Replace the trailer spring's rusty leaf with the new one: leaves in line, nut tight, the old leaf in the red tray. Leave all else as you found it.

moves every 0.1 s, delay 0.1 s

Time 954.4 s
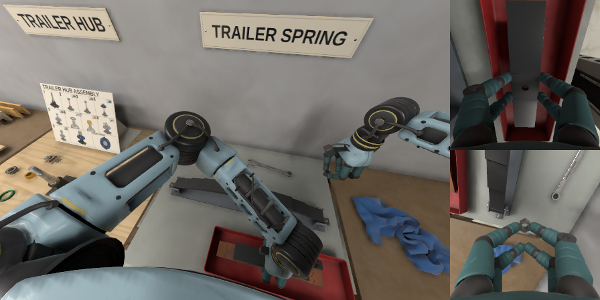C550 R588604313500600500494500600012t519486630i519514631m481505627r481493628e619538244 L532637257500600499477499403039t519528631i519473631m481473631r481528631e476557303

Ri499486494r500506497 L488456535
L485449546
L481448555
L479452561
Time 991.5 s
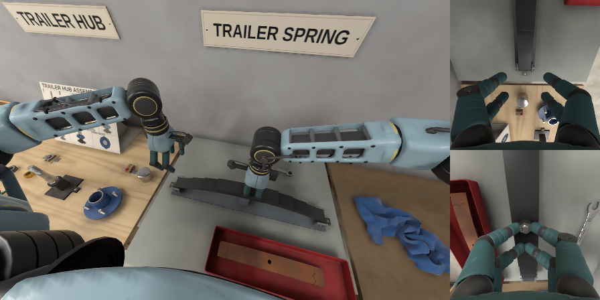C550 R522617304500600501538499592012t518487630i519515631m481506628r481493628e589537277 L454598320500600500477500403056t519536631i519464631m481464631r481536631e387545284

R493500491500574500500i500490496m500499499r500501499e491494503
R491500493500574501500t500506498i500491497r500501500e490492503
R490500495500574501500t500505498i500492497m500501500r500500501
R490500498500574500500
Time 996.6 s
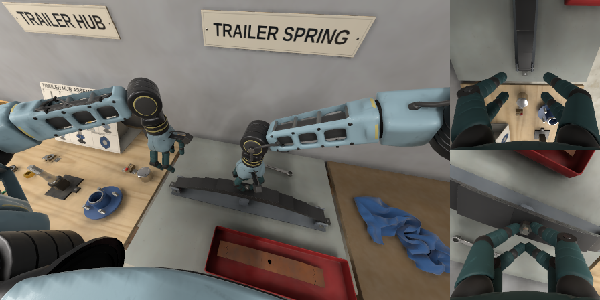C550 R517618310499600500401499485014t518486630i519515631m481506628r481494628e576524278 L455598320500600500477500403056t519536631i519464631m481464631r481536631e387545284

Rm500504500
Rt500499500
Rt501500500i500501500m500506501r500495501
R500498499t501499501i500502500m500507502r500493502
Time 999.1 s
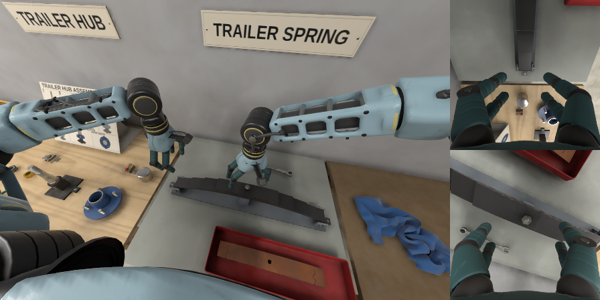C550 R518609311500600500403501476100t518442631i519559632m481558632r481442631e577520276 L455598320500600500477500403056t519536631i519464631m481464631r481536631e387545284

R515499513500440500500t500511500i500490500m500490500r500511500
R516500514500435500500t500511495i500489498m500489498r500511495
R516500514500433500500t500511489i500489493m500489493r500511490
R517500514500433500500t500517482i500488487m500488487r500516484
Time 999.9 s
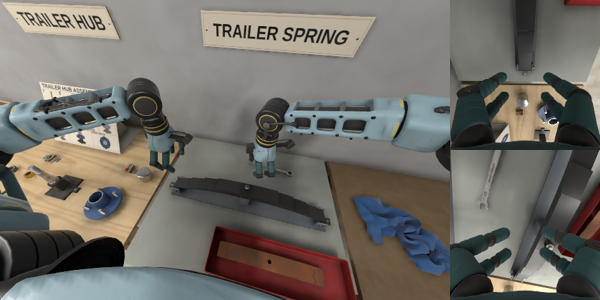C550 R528609321500600499521499402040t519473611i519529614m481529614r481472613e586531277 L454598320500600500477500403056t519536631i519464631m481464631r481536631e387545284

R518505516501433500500i500498497m500498497r500502498
R518507517501433500500t500502499i500498500m500498500r500503499
R518509518500433500500t500500499i500499499m500499499r500501499
R518512518500433500500t500502499i500497499m500497499r500503499
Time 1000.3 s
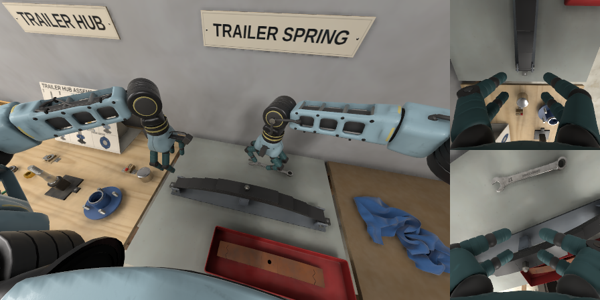C550 R534612328500600500585500448035t519475610i519526611m481526611r481475611e588536277 L454598320500600500477500403056t519536631i519464631m481464631r481536631e387545284

R519514519501433500500t500499500i500500499m500500499r500500499
R520519521501434500500r500499500e497517504
R520523523501436500500e494518505
R519528523501442500500
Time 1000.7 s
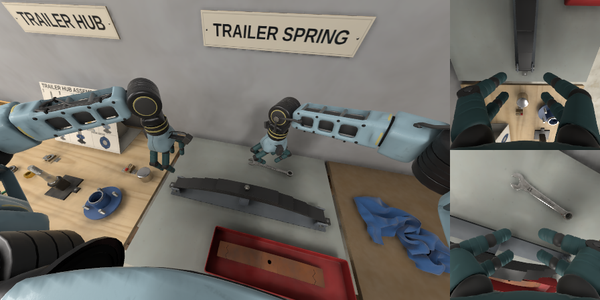C550 R540617335500600499597500526035t519474610i519525610m481525610r481475610e589542278 L454598320500600500477500403056t519536631i519464631m481464631r481536631e387545284

R518531522501449500500
R516533521501456500500
R515533520501460500500
R513529518501466500500
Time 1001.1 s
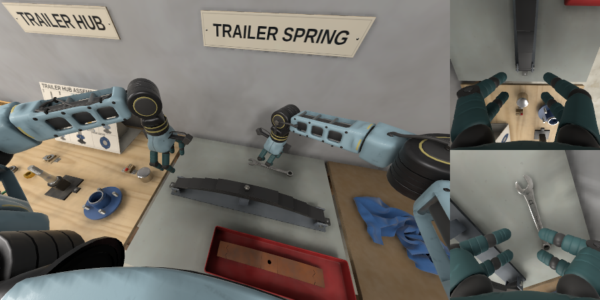C550 R546629343500600499564501577035t519474610i519526610m481526610r481474610e585551280 L454598320500600500477500403056t519536631i519464631m481464631r481536631e387545284

R511524514501473500500
R507515509501483500500
hold
hold
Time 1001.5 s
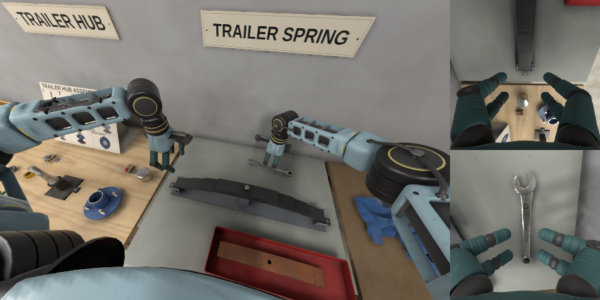C550 R550637348500600499538501592035t519474610i519526610m481526610r481474610e580558281 L454598320500600500477500403056t519536631i519464631m481464631r481536631e387545283

hold
hold
R511505495t500504499i500496499m500496499r500504499
R521512491
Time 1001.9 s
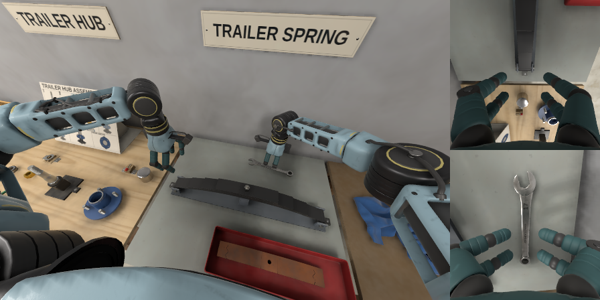C550 R550637349500600500537500593035t519474610i519525610m481525610r481474610e580558282 L454598320500600500477500403056t519536631i519464631m481464631r481536631e387545284

R530518487
R531521486r500501499
R525522488t500503499i500496498m500496498r500503498
R517521491t500501500i500499500m500499500r500501500
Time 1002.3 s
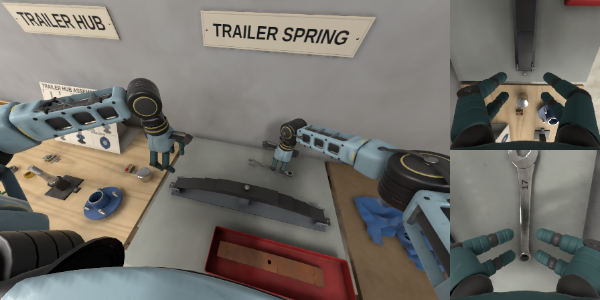C550 R558642345500600500538500593028t519478609i519522609m481522609r481478609e586560279 L454598320500600500477500403056t519536631i519464631m481464631r481536631e387545284

R508519495
R504517497
R501513498
R500510498
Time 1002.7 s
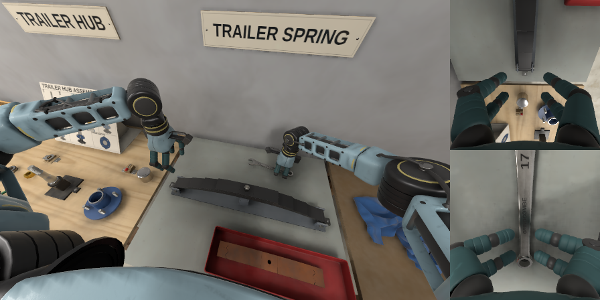C550 R563650343500600500538500593025t519479609i519521609m481521609r481479609e588563278 L454598320500600500477500403056t519536631i519464631m481464631r481536631e387545284

R500505499
hold
hold
Rt500505500i500495500m500495500r500505500
hold
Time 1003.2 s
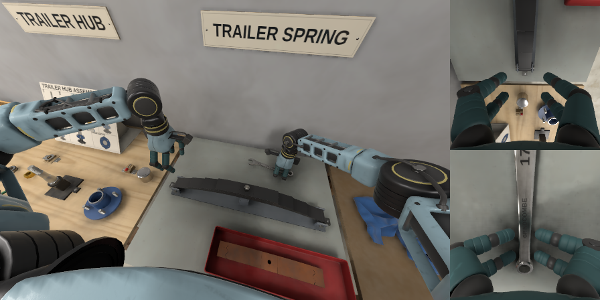C550 R563652344500600500538500593025t519479609i519521609m481521609r481479609e587565278 L454598320500600500477500403056t519536631i519464631m481464631r481536631e387545284

Rt500505500i500495500m500495500r500505500
Rt500505500i500495500m500495500r500505500
Rt500505500i500495500m500495500r500505500
Rt500505500i500495500m500495500r500505500
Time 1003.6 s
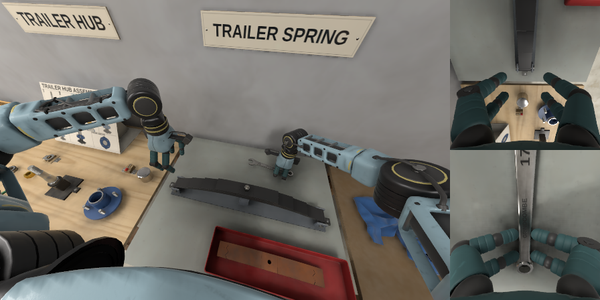C550 R563652344500600500537500593014t519485609i519515609m481515609r481484609e587565278 L454598320500600500477500403056t519536631i519464631m481464631r481536631e387545284

Rt500500499i500499500m500499500r500501500
Rt500502498i500496497m500497497r500503497
Rm500497497r500503497
Rt500503499i500496497m500496497r500504497
R501500498m500497499
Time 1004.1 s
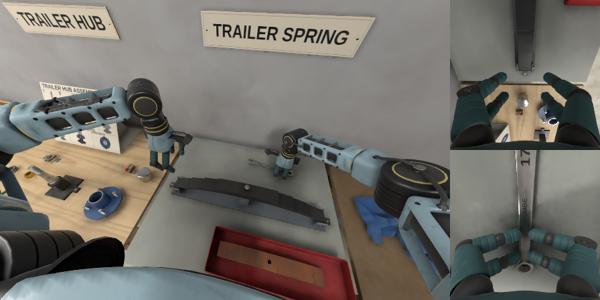C550 R563652344500600500538500593008t519488608i519512608m481511607r481488608e587565278 L454598320500600500477500403056t519536631i519464631m481464631r481536631e387545284

R501499498i500496498r500503499
Rt500503499m500497499
R501499499t500503498i500495497m500496498r500504498
R501498499i500494496m500495497r500505497
hold
R500497499t500504496i500493495m500494496r500506496
R500496499
R500494499t500505496i500492495m500493496r500507496
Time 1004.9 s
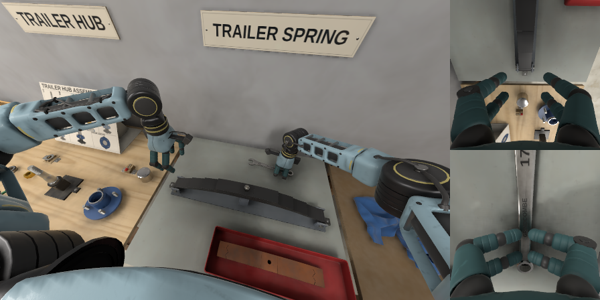C550 R563651343500600500538500593007t519489608i519512608m481511608r481489608e587564278 L454598320500600500477500403056t519536631i519464631m481464631r481536631e387545283

R500493499
R500493498t500506496i500491494m500492495
R500495498
hold
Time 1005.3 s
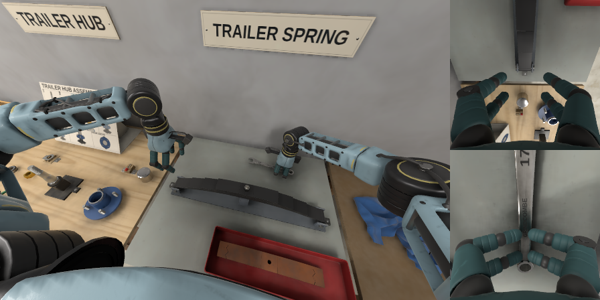C550 R563649343500600500538500593007t519489608i519512608m481511608r481489608e587563278 L454598320500600500477500403056t519536631i519464631m481464631r481536631e387545283

R501498499
hold
hold
R500486498501499501500t500507495i500489492m500490493r500509494
R499473497t500509493i500487489m500487490r500512491
